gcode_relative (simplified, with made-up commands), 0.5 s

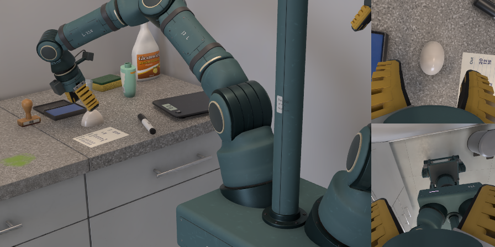R 388 65 312, 0 0 -100, 0 -100 0, 87. L 7 759 68, 41 -1 -91, 0 -100 0, 71. Camera -813 -719 623, 59 73 -35, 77 -63 -2

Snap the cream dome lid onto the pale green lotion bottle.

T2 G91 G1 X0.0 Y0.9 Z-7.6 A0.2 B-0.5 C0.1 S70.0
